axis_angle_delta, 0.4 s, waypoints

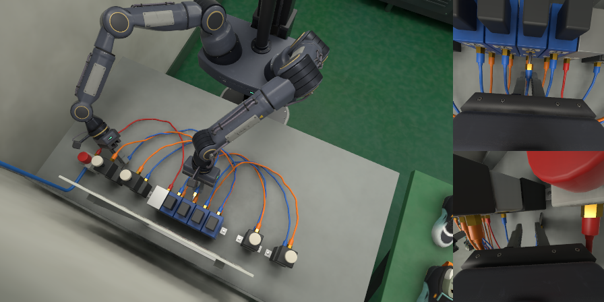R 667 -266 44, 30 65 -70, 0 -73 -68, 27. L 652 46 97, 39 -1 -92, -1 -100 0, 13. Base. Camera 812 225 1060, -32 -15 -94, -43 90 0

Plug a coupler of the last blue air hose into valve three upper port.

right position: -0.6 -0.7 0.4; rotation: 0.02 -0.70 -0.71 5.0
left position: 0.0 0.0 0.0; gripper: 0.0
base: 0.0 0.0 0.0
